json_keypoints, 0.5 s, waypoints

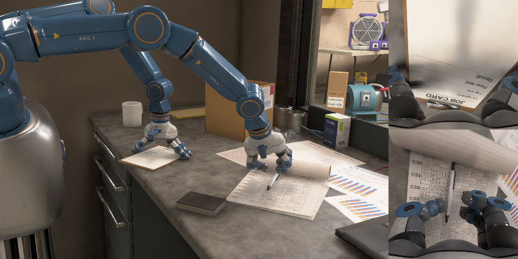R 708 -229 58, 44 12 -89, 71 -65 26, 22, tips 0 -23 108, 15 21 110, -15 21 110. L 514 122 6, 1 -1 -100, -77 63 -2, 115, tips 0 92 100, 15 -90 103, -15 -90 104. Camera 65 -1131 464, 40 88 -27, 91 -41 1
{"right": {"points": [655.9, -243.7, 165.4, 693.4, -215.7, 53.0, 722.9, -242.9, 63.7], "thumb": [0.0, -22.6, 107.8], "index": [15.2, 21.5, 109.6], "middle": [-15.2, 21.5, 109.6]}, "left": {"points": [512.6, 122.8, 125.6, 462.2, 164.3, 4.5, 566.4, 79.1, 6.8], "thumb": [0.0, 92.0, 99.5], "index": [15.4, -90.4, 103.4], "middle": [-15.1, -90.0, 103.8]}}

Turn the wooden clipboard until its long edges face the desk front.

{"right": {"points": [655.9, -243.8, 165.4, 693.3, -215.7, 53.0, 723.0, -243.1, 63.8], "thumb": [0.0, -22.7, 107.7], "index": [15.2, 21.2, 109.4], "middle": [-15.3, 21.2, 109.4]}, "left": {"points": [515.1, 121.9, 122.9, 452.7, 141.9, 1.9, 581.0, 101.2, 3.9], "index": [15.4, -91.8, 102.0], "middle": [-15.4, -91.7, 101.0]}}
